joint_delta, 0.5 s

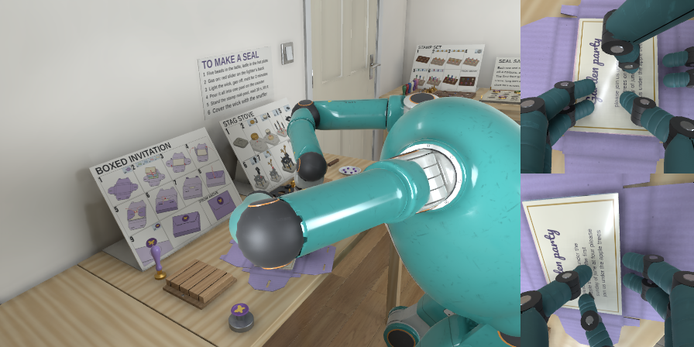R joints 118 24 -85 113 74 -84 -71, 371 91 26, 22 4 -97, -97 -11 -22, 29, tips 0 -24 145, 12 23 146, -12 23 147. L joints 94 88 -82 133 88 -38 71, 412 137 33, 13 -54 -83, -99 -13 -7, 24, tips 0 21 145, 12 -20 146, -12 -20 146. Torso joints 367. Base. Camera 65 953 607, 38 -85 -37, -92 -38 -7

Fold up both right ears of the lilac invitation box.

R499567506589512482519499t500500500i500500500m500501500 L494518501520478510529501t500501500i500500500m500500500 B500500500
